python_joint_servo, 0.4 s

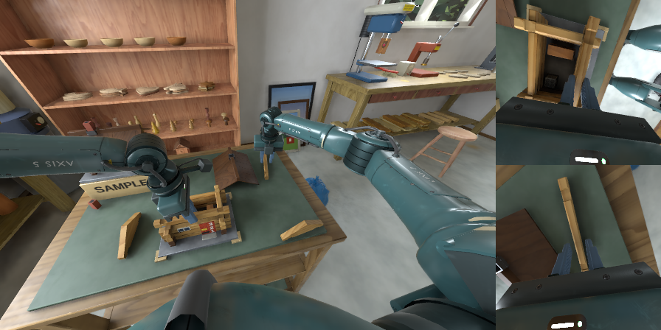R joints 79 27 -82 56 -107 80 46, 635 -239 56, 16 -5 -99, -28 -96 0, 27. L joints 106 31 -111 114 -80 64 -12, 389 59 116, 0 -17 -99, -100 0 0, 14. Torso joints 361. Base. Camera 112 -21 498, 74 -19 -64, -25 -97 0
right.servo_j([1.374, 0.476, -1.434, 0.979, -1.863, 1.395, 0.797])
right.gripper.move(0.027)
left.servo_j([1.851, 0.543, -1.936, 1.992, -1.398, 1.114, -0.204])
left.gripper.move(0.014)
torso.move(0.361)
base.move(0.000, 0.000, 0.000)

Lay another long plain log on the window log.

right.servo_j([1.365, 0.470, -1.437, 0.971, -1.868, 1.381, 0.797])
left.servo_j([1.843, 0.541, -1.942, 1.992, -1.410, 1.106, -0.199])
left.gripper.move(0.009)
